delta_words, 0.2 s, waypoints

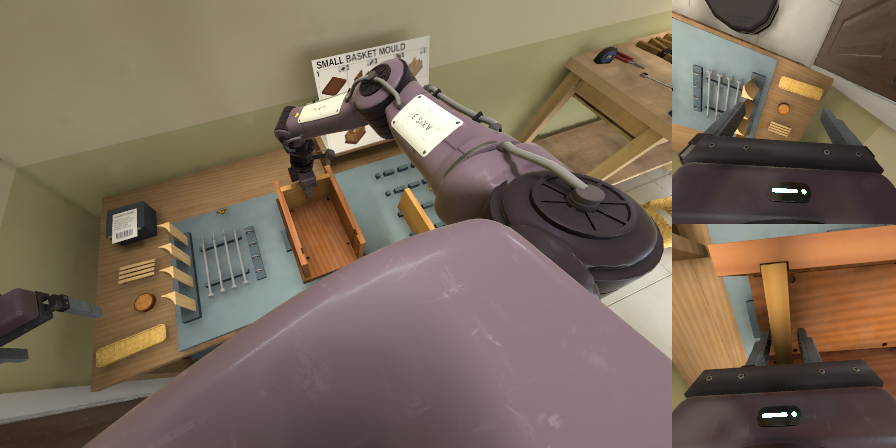R -98 707 516, 0 100 0, 37 0 -93, 38. L -493 488 44, 0 100 0, -80 0 -59, 110. Base. Head -36 61. Camera 822, 0 88 48, 100 0 0

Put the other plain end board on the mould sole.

R right 8 up 59 near 2 tipaway 0 L right 0 tipaway 0 B501500500
